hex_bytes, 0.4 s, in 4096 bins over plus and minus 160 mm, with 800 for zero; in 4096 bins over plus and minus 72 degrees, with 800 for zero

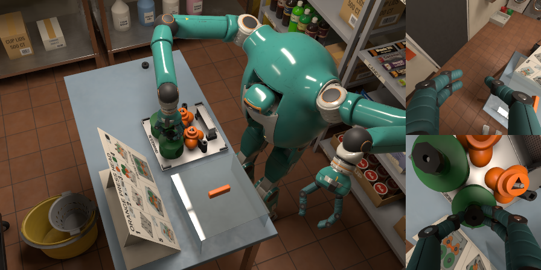R -85 1259 963, 0 100 1, 99 0 -16, 25, tips 0 -21 145, 12 21 146, -12 20 146. L 330 997 491, -39 74 -55, -82 -1 57, 39, tips 0 29 146, 12 -27 147, -12 -27 147. Base. Camera 1376, 3 79 61, 100 -3 0

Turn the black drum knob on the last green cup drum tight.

80080480C7FC8008D3EBE8006FA88C8008CA85D8008B6855800800800800800800AF0800800800800800800800800800800800800
